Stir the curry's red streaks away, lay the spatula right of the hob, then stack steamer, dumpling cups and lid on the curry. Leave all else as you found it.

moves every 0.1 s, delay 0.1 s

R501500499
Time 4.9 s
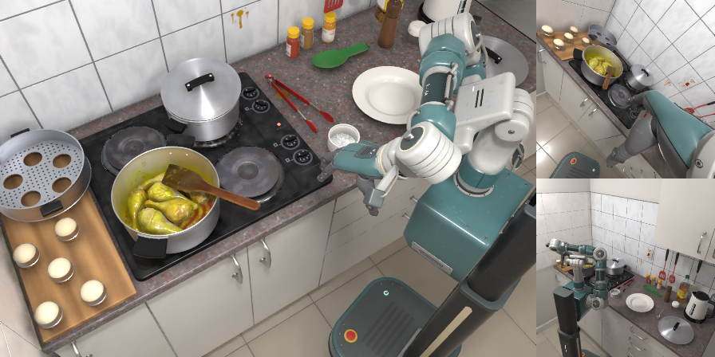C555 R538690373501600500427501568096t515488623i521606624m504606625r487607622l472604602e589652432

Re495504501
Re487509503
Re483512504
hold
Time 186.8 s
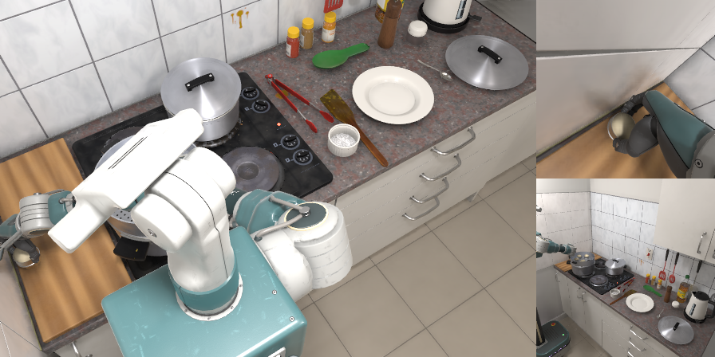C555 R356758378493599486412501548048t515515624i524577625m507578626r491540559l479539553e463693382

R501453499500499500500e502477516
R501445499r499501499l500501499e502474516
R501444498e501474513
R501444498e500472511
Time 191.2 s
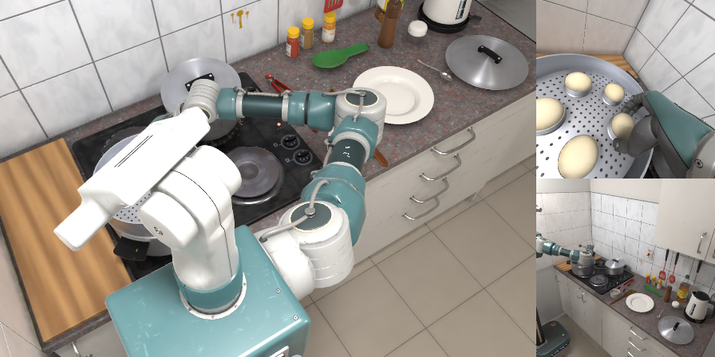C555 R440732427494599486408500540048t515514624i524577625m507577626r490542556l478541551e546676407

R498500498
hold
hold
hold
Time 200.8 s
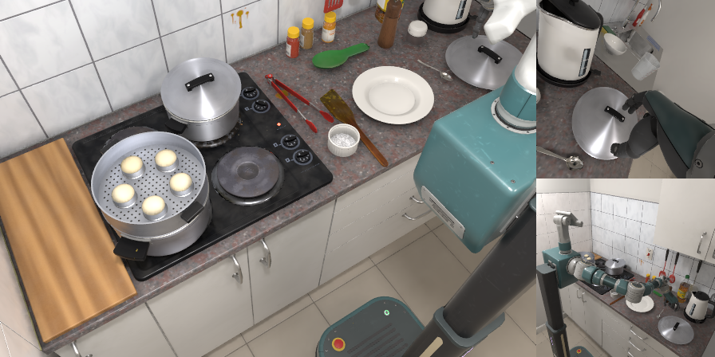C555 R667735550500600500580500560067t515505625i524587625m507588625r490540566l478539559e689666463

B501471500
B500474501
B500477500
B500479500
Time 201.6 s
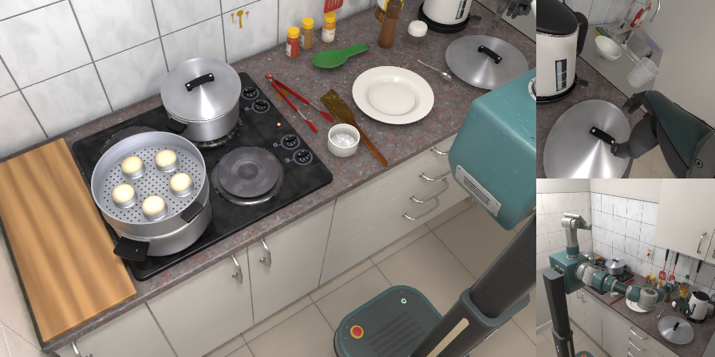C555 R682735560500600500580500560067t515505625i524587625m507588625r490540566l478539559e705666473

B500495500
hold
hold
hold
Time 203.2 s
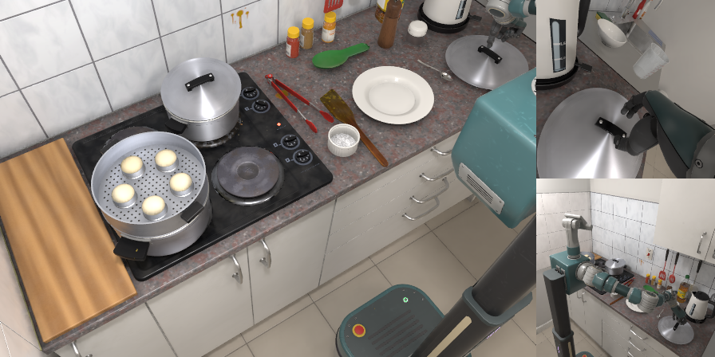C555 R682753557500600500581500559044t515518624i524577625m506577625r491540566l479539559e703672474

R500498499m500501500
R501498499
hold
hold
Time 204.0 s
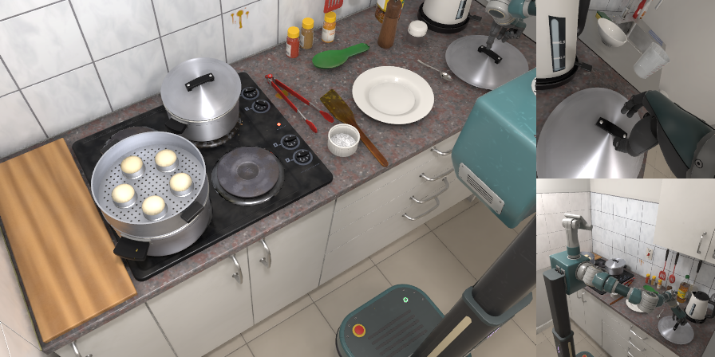C555 R682757557500600500581500559047t515516624i524577625m507578625r490540566l479539560e702674475

R499521498
R500517498
R500513498
R500506498
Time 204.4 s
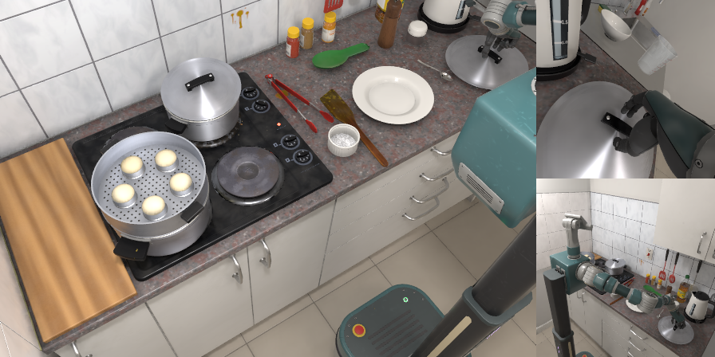C555 R682765557500600500581500559047t515516624i524577625m507578625r490540566l479539560e699677476

hold
hold
Rt500503500i500497500m500498500
Rt500505500i500495500m500495500
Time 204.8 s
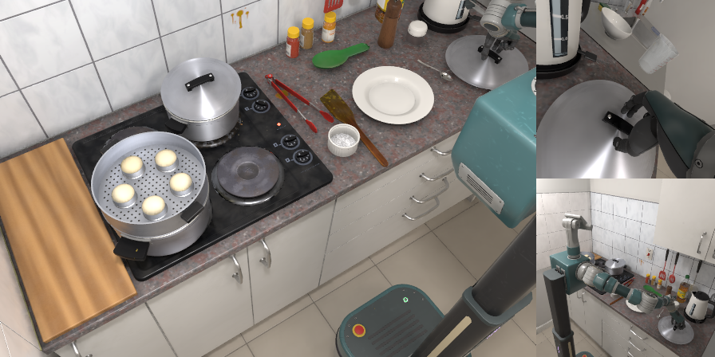C555 R682765557500600500581500559046t515516624i524577625m506577625r490540566l479539560e699677476

Rt500505500i500495500
Rt500505500i500495500m500495500
Rt500504500i500495500m500495500
Rt500504500i500495500m500495500
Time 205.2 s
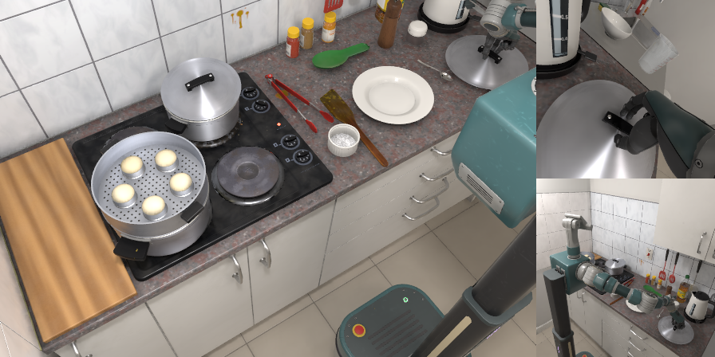C555 R682765557500600500581500559033t515522625i524570625m506571625r490540566l479539560e699677476

Rt500504500i500495500m500495500
Rt500505500i500495500m500495500
Rt500505500i500495500m500495500
Rt500505500i500495500m500495500
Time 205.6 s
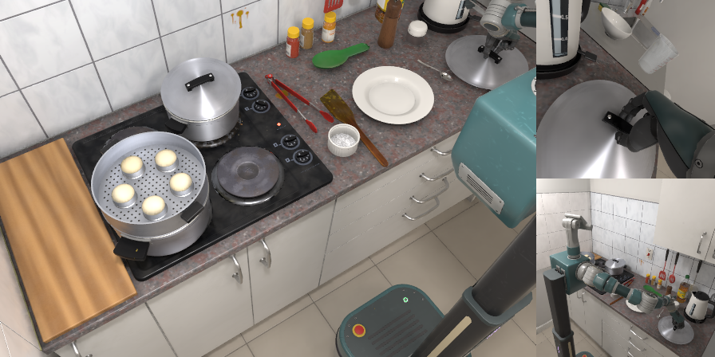C555 R682765557500600500581500559021t515528625i524564626m506564625r490540566l479539560e699677476

Rt500505500i500494500m500495500
Rt500501500i500498500m499500500
R499500498t501510497i499495498m500496498r500500499l500500499
Rt502520493i498491496m500492496r500500497l500500497
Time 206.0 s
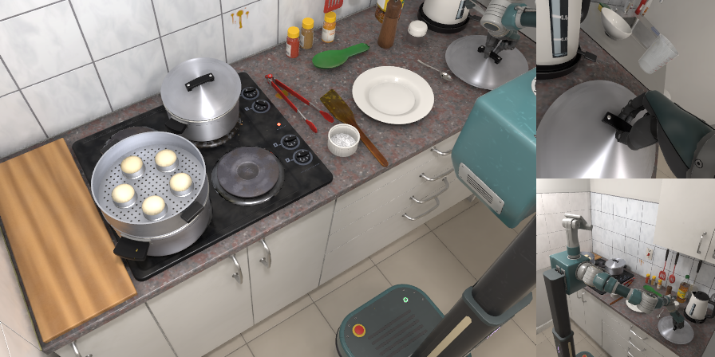C555 R682765557500600500581500559018t515529625i524562626m506562625r490540566l479539559e699677476

Rt502526490i498487495m500489495l501500497
Rr500500497l501501497
Rt502525491i497486495m499488495r500500497l501501497
Ri497486495r500500497
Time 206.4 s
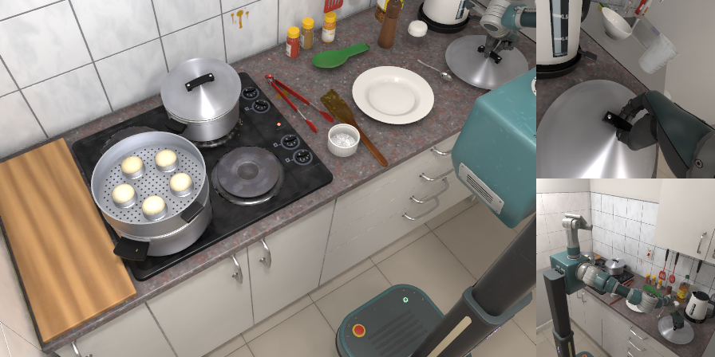C555 R682765557500600500581500559015t515531624i524561625m507562625r490540562l479540555e699678476

Rr500500497l500500498
R500497498
R500490498r500501497l500500498
R500479498
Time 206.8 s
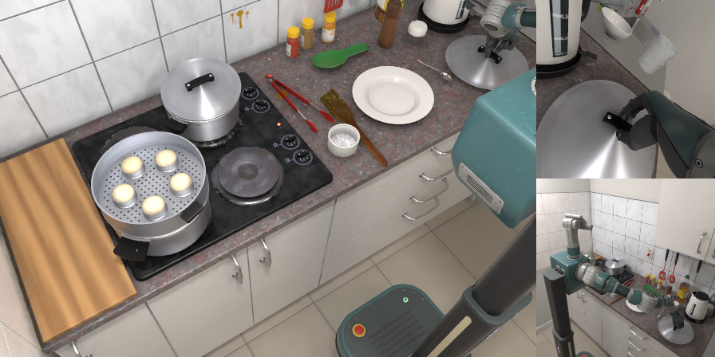C555 R682764557500600500581500559015t515531624i524561625m507562625r490540559l479540553e700677476

R500468496e509483498
R499460493r499501498l500501499e513481494
R499456490e514482493
R498455488500499500500e515484490
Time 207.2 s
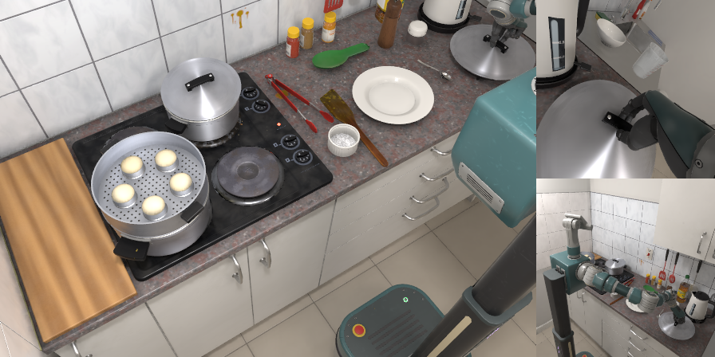C555 R682749554500600500581500559015t515531624i524561625m507562625r490542556l479541551e706669473

R490457486500496500500t503525490r500502499l500501499
R480461481500492500500
R468468477500488500500
R461476473500484499500
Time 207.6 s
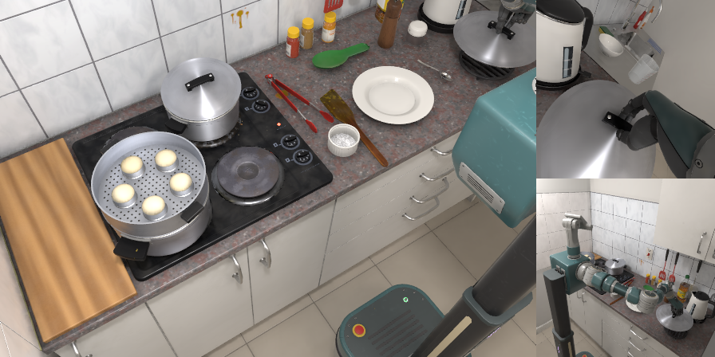C555 R674732547500600501574500568015t515531624i524561625m507562625r490543556l478542550e711664468

R456481472500482500500
R455483472499482500500
R455483472499482500500
R454484472500482500500
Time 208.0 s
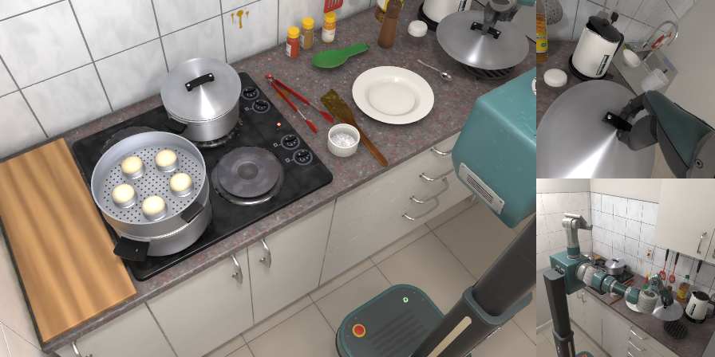C555 R655724536500600500553499585015t515531624i524561625m507562625r490543556l478542550e712663468

R454484472500482500500
R454483472499482500500e491500509
R455483472499482500500e490499510
R455484472500482500500e486500512
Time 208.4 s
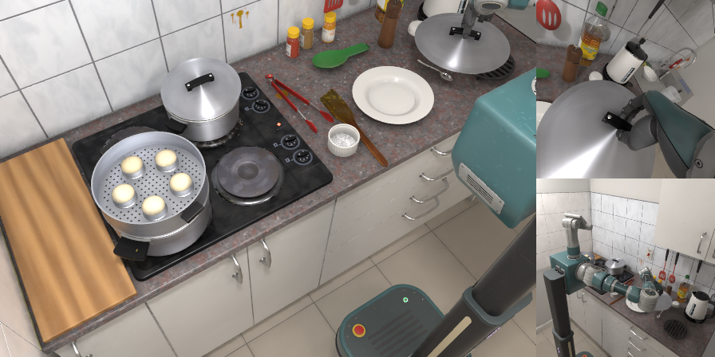C555 R635718524501600500528500596015t515531624i524561625m507562625r490543556l478542550e707664472

R455484472500482500500
R454484472500482500500
R454485472500482500500
R454486472499482501500
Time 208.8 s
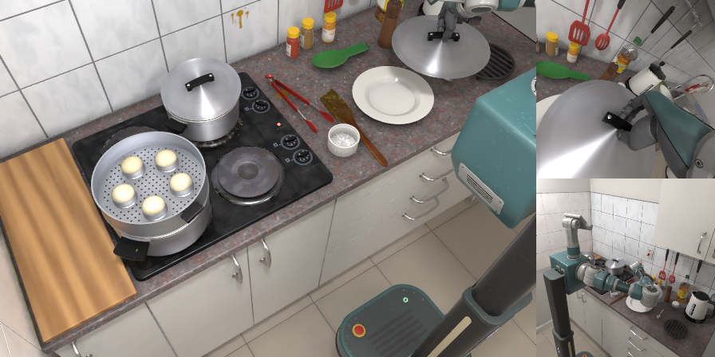C555 R615711512501600501501499600015t515531624i524561625m507562625r490543556l478542550e698665479

R454488472499482501500
R454490471500482500500e470500517
R453492471500482500500
R453493471500482500500t504525491
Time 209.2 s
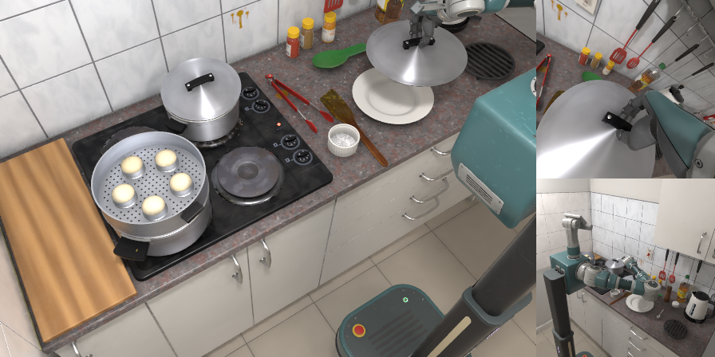C555 R595707501501600500474500596015t515531624i524561625m507562625r490543556l478542550e684666487

R453495472500482500500
R453497472500483500500
R453499471500483501500e460502509
R453499471500483501500e460500507
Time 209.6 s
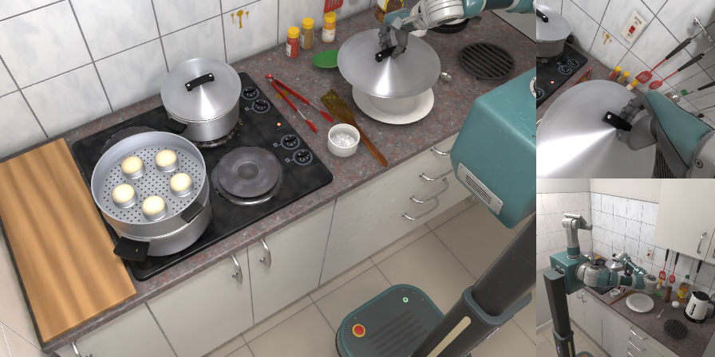C555 R574706489501600500449500586015t516531624i524561625m507561625r490543556l478542550e666668492

R454499473500483500500e461501505
R457499474500484500500e464502503
R466499479500487501500
R476499485500491501500
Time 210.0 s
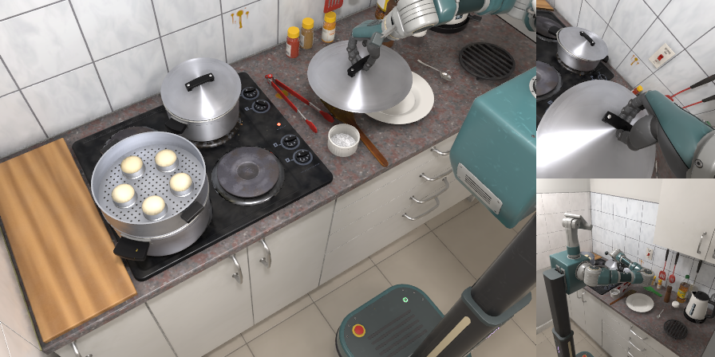C555 R556706478501600500431500572015t516531624i524561625m507561625r490543556l478542550e650669494

R488499491
R497499496500499500500
hold
hold
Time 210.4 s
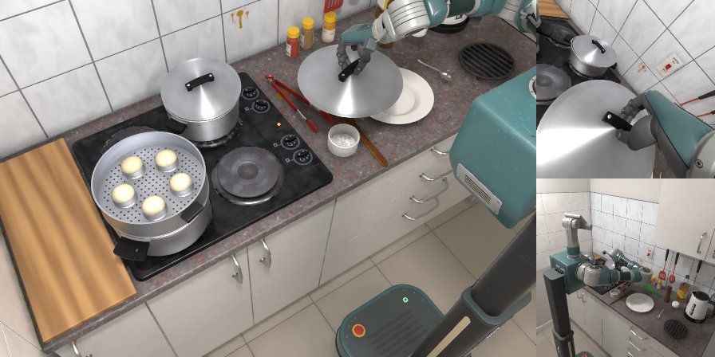C555 R553706476500600500428500569015t516531624i524561625m507561625r490543556l478542550e647669494

hold
hold
R499500498
hold
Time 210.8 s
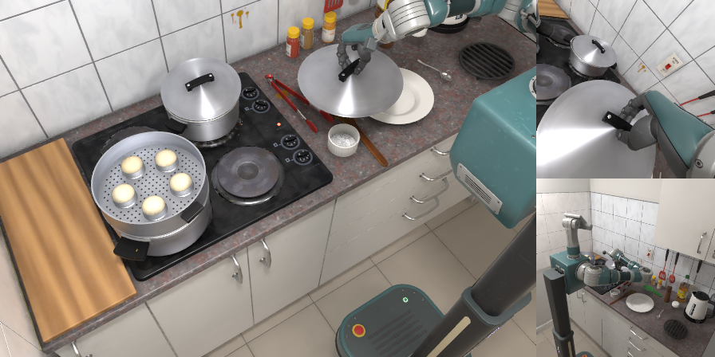C555 R553706476500600500428500569015t516531624i524561625m507561625r490543556l478542550e647669494

hold
R500499498
hold
hold
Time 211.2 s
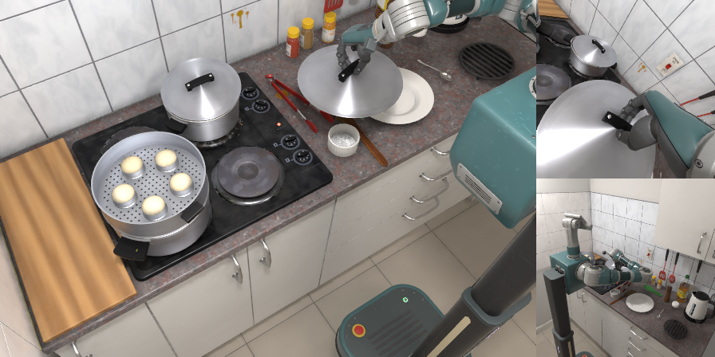C555 R553706476500600500428500569015t516531624i524561625m507561625r490543556l478542550e647669494

B500502500
B500509500
B500520500
B500531500
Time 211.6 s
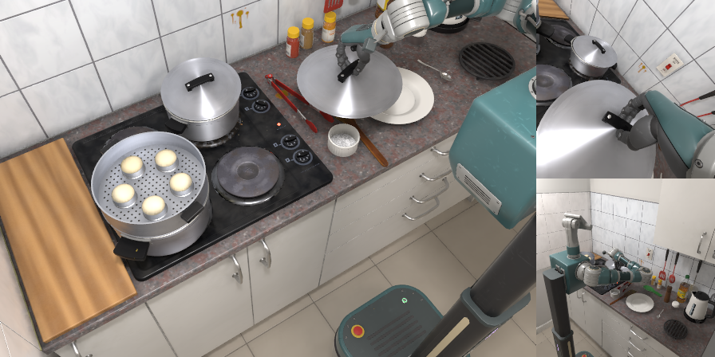C555 R551706475500600500428500569015t516531624i524561625m507561625r490543556l478542550e643669492

B500540500
B500548500
B500554500
B500558500
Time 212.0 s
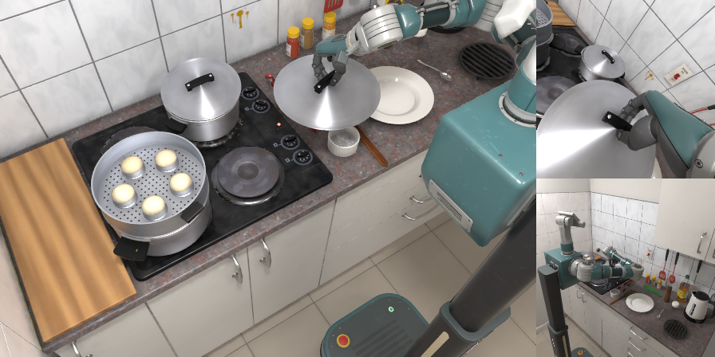C555 R532706464500600500428500569015t516531624i524561625m507561625r490543556l478542550e626669481

B500561500
B500562500
B500561500
B500558500
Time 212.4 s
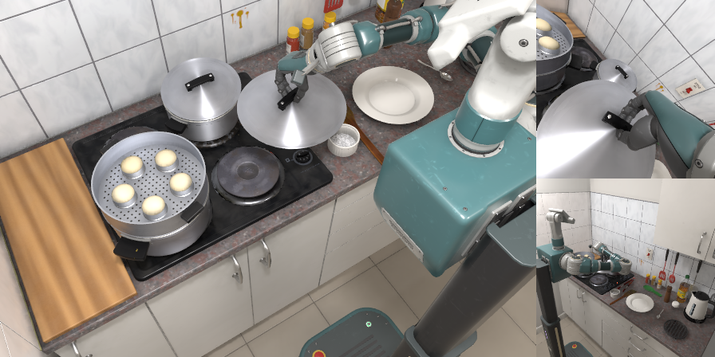C555 R509706450500600500428500569015t516531624i524561625m507561625r490543556l478542550e603669467

B501555500
B501549500
Rt502525491i498487496 B500542500
B500533500
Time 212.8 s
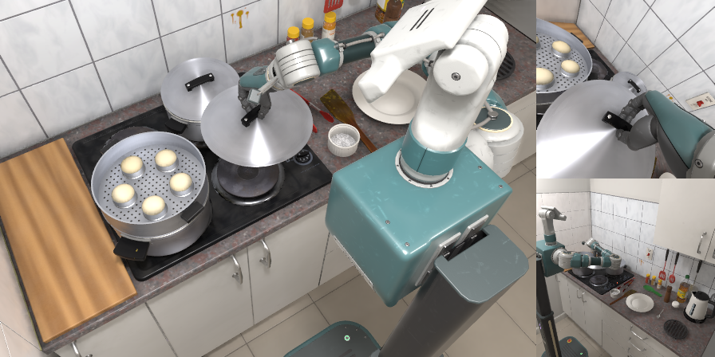C555 R490707439501600500428500569015t516531624i524561625m507561625r490543556l478542550e585669456

B500523500
B500513500
hold
hold
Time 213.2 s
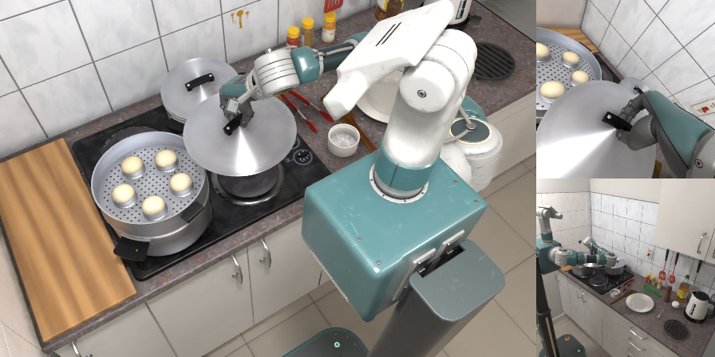C555 R484706435501600500428500569015t515531624i524561626m507561625r490543556l478542550e579669452

hold
hold
hold
hold
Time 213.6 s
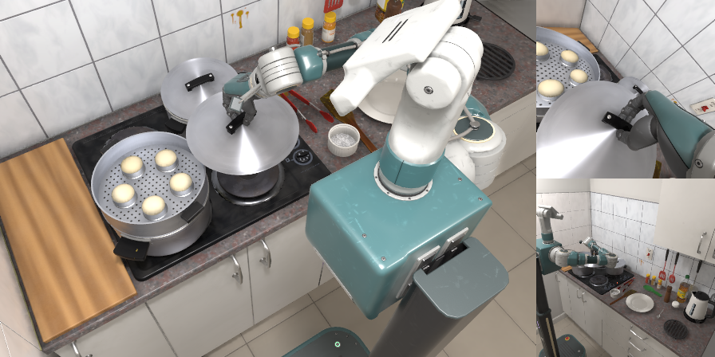C555 R485706435500600500428500569015t515531624i524561626m507561625r490543556l478542550e579669453

hold
hold
hold
R490499494
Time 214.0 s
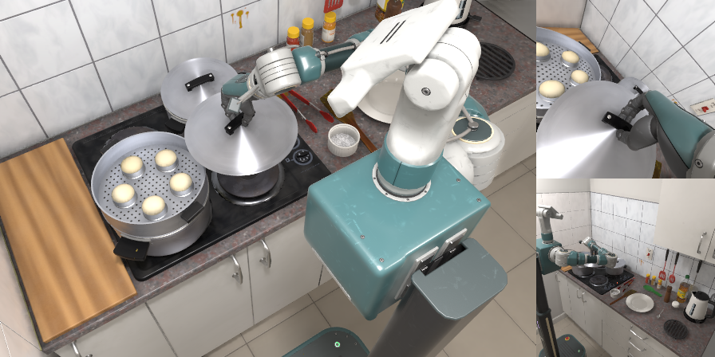C555 R485706435500600500428500569015t515531624i524561626m507561625r490543556l478542550e579669453

R479499489
R468499484500500500500
R461500481
R458500479500500501500e456499490
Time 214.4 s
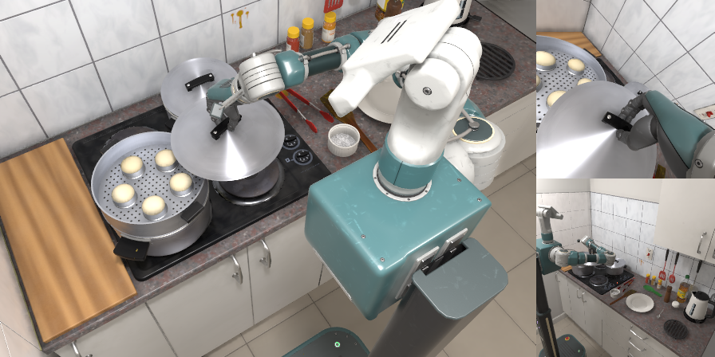C555 R473707430500600500428500569015t515531624i524561626m507561625r490543556l478542550e565670451

R457499479e457498488
R456498479500500501500e457499485
R456499478500500501500e457499482
R456500478e459498480
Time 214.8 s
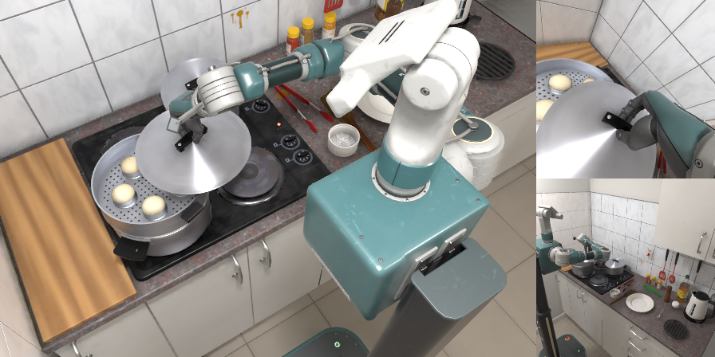C555 R453707421500600499428500569015t515531624i524561626m507561625r490543556l478542550e545669444

R457501479500500501500e461498478
R462504481e467496479
R468508483500500501500e473490482
R477510488e482493487
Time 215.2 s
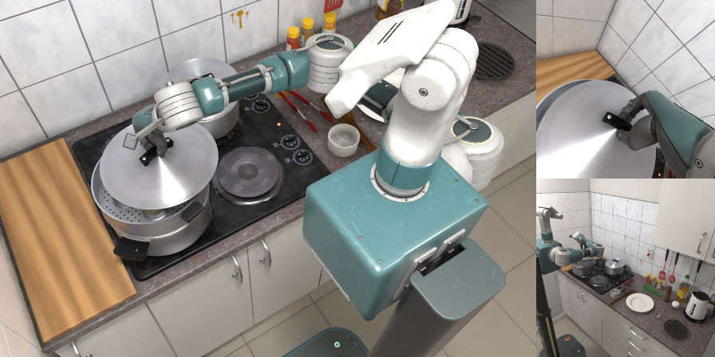C555 R436709413499600499428500569015t515531624i524561626m507561625r490543556l478542550e530667435

R485509492e488500490
R493506495
hold
hold
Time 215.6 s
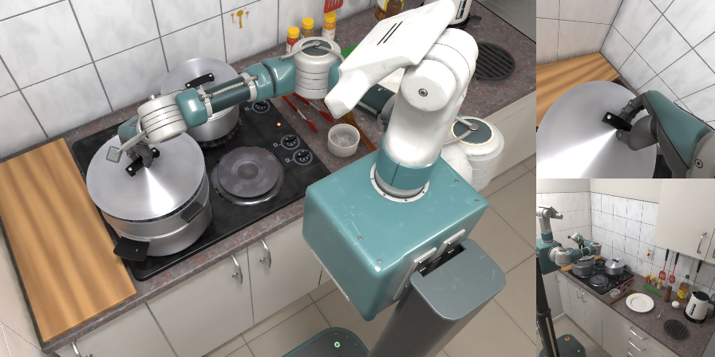C555 R432712410499600499428500569015t515531624i524561626m507561625r490543556l478542550e526667432

hold
hold
hold
R502498500
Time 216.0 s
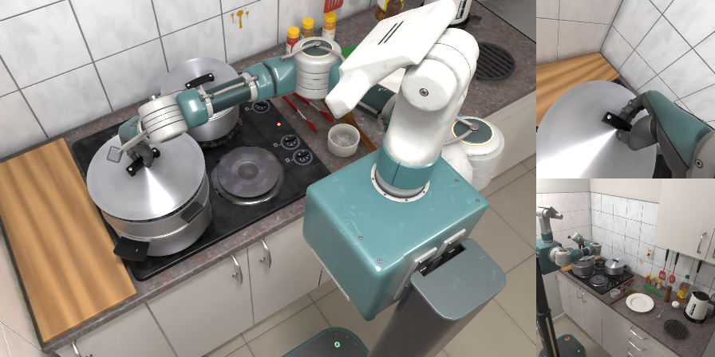C555 R432712411499600499428499569015t515531624i524561626m507561625r490543556l478542550e527667432

hold
hold
R501499499
hold
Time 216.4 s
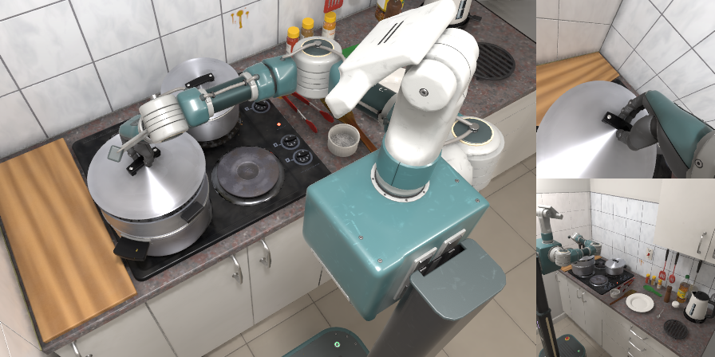C555 R432712411499600499428499569015t515531624i524561626m507561625r490543556l478542550e527667432

hold
R501501499
R501504498499500501500
R501505498
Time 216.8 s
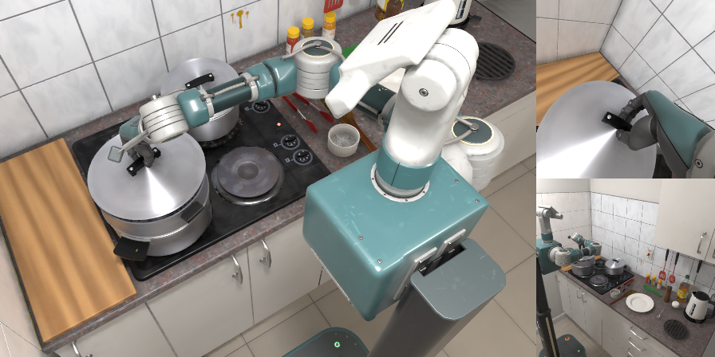C555 R432713411498600499428500569015t515531624i524561626m507561625r490543556l478542550e527667432

R501505499
R501504499
R501504499t504525491i498487495
R501505499
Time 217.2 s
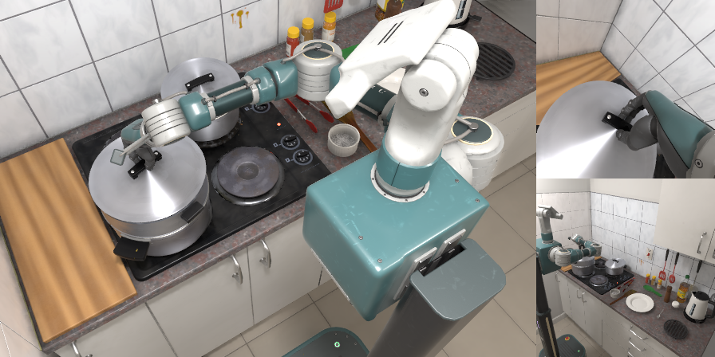C555 R433715411498600498428499569015t515531624i524561626m507561625r490543556l478542550e528669432

R501505499
R501504499
R501499499
hold
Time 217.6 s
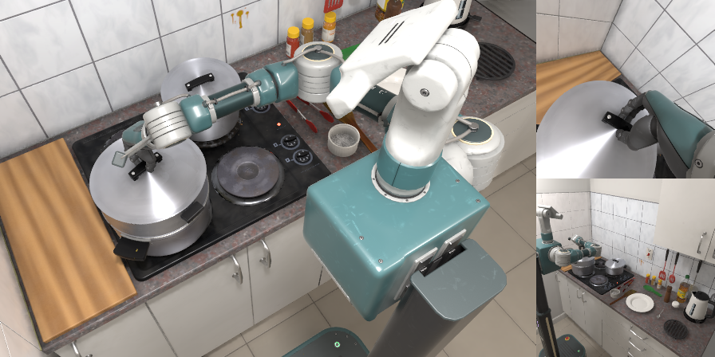C555 R433716411498600498428499569015t516531624i525561626m507561625r490543556l478542550e528670432

R500499499
hold
hold
hold
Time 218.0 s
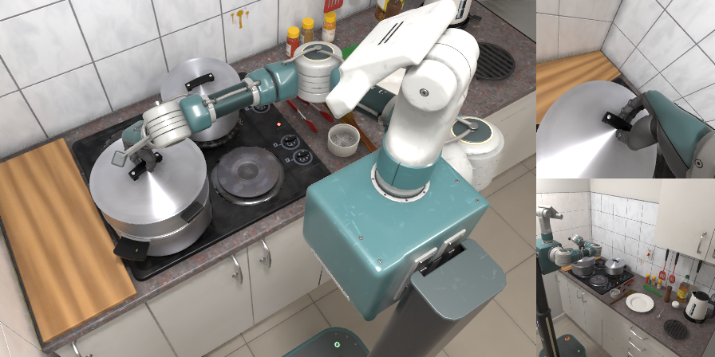C555 R433716411498600498428500569015t516531624i525561625m507561625r490543556l478542550e528670432

Rt502515495i498492497m499493497
Rt500503500i500499500m500499500
Rt500499500i500501500m500501500
R501500499t500499500i500501500m500501500
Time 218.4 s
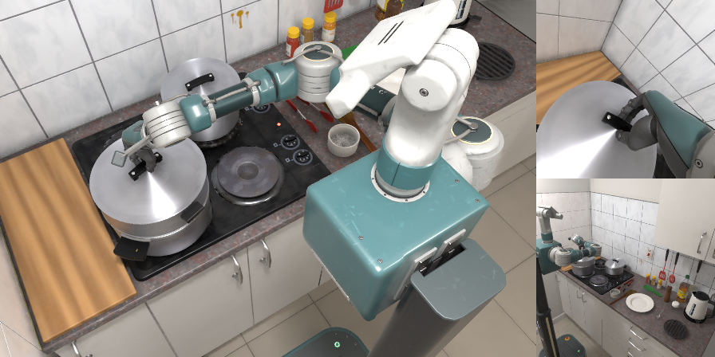C555 R433716411498600498428499569018t515529625i525562626m507562625r490543556l478542550e528670432

Rt500499500i500502500m500502500
Rt500498500i500502500m500502500
Rt500493500i500508500m500507500r500498502l500499502
Rt500489500i499512500m500512500r500499504l500499503
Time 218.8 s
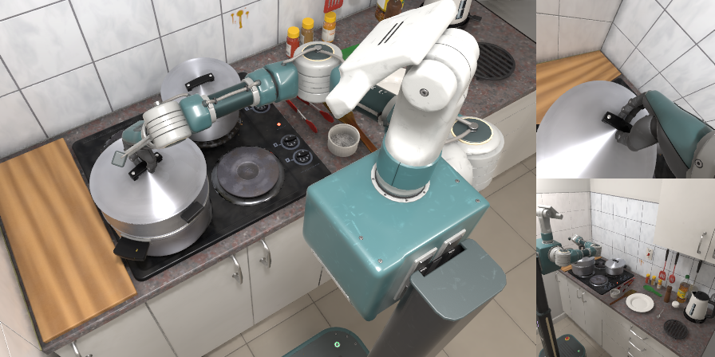C555 R433716411498600498428499569025t515526625i525566626m507566625r490543556l478541551e528670432

Rt500486500i499516500m500516500r500498507l501498506
Rt500484500i499517500m500517500l500500504
Rt500483500i500517500m499517500r500500504l500500502
Rt500483499i500517499m499517500r500500502l500500502
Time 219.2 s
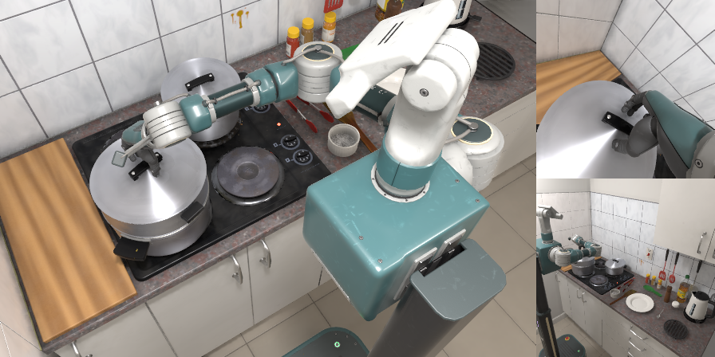C555 R433716411498600498428500569066t515507625i524587626m507587625r490541563l478540556e528670432

Rt500484499i500516499m500517500r500500502
Rt500486498m500514500
Rr500500502l501500501
Rt500497499i500503499r500499501
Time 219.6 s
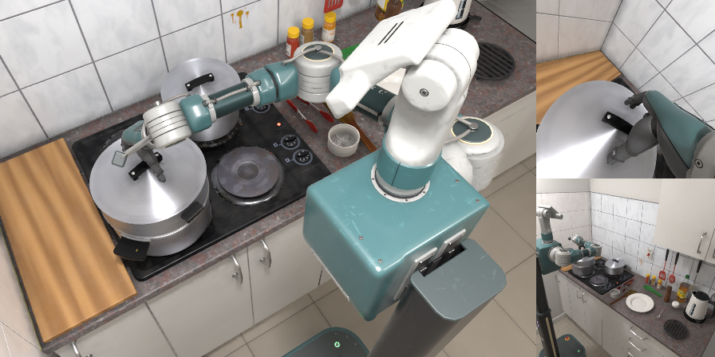C555 R433716411498600498428500569096t515489623i524603625m506606626r490541565l478540558e528670432

Rl500500501
Rl500499501
hold
hold
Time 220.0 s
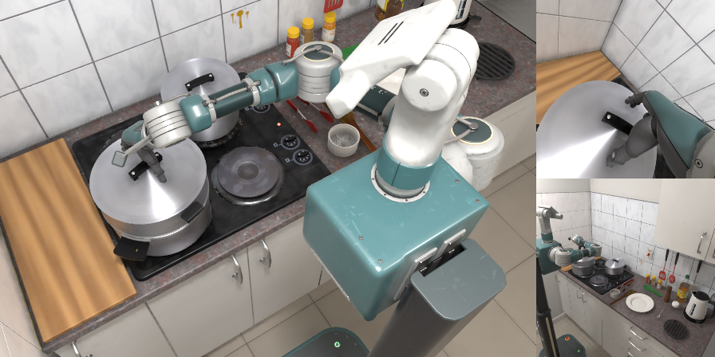C555 R433716411498600498428500569096t515488623i524606624m506607626r490540566l478539559e528670432

hold
hold
hold
hold
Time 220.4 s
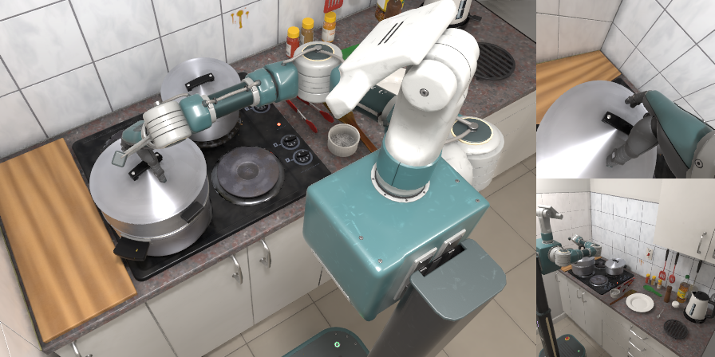C555 R433716411498600498428500569096t515488623i524606624m506607626r490540566l479539559e528670432

R500495499
R501484498
R503473499e500483503
R507466500e502468506
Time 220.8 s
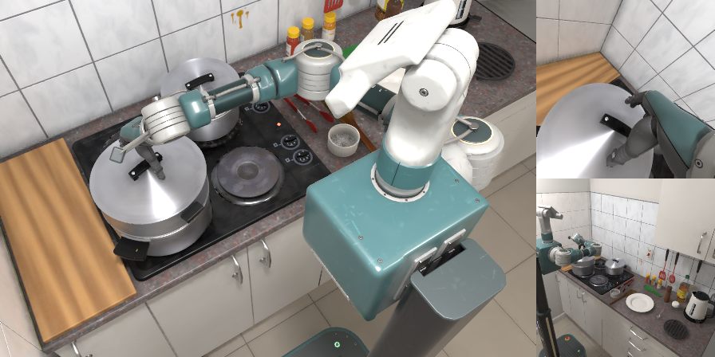C555 R433710411498600498428499569096t515488623i524606624m506607626r490540566l479539559e528666433

R515465502501499500500e510468511
R531472505501498500500
R544482508500497499500
R551489511500497499500
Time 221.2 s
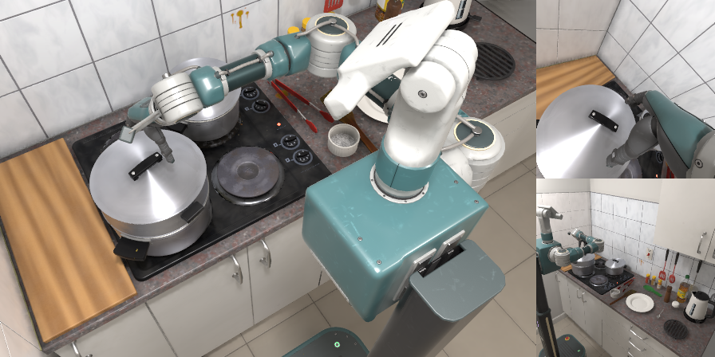C555 R445698413498600499426499567096t515488623i524606624m506607626r490540566l479539559e537657440

R553494511500497499500
R553495510500497499500
R552495509500497499500
R552496509501497499500
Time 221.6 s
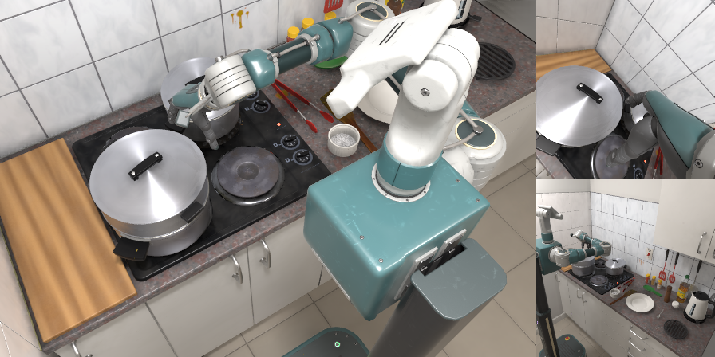C555 R468696418498600499423499564096t515488623i524606624m506607626r490540566l479539559e557657450

R551496509501497499500
R550496509500497498500
R544496508500497498500
R533497506
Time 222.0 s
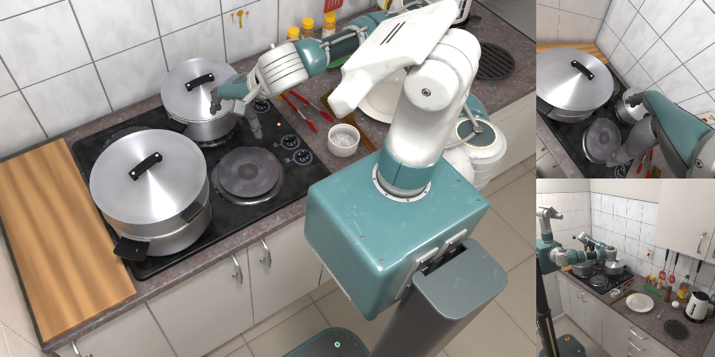C555 R489694423499600500420499561096t515488623i524606624m506607626r490540566l479539559e579658453

R520498503500499499500
R508499500
hold
R499500498
